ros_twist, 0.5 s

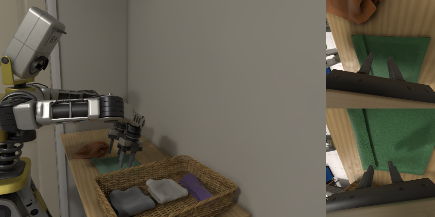R 437 -118 63, -28 -5 -96, 92 26 -28, 38. L 427 54 57, -28 0 -96, 95 -15 -27, 38. Base. Camera 180 -1028 532, 43 88 -21, 90 -43 4

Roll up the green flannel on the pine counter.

right_twist: {linear: {x: 0.047, y: -0.001, z: 0.012}, angular: {x: 0.11, y: -0.10, z: 0.67}}
right_gripper: {position: 0.039}
left_twist: {linear: {x: 0.044, y: 0.022, z: -0.008}, angular: {x: -0.12, y: -0.14, z: -0.63}}
left_gripper: {position: 0.038}
cmd_vel: {linear: {x: 0.000, y: 0.000}, angular: {z: 0.000}}
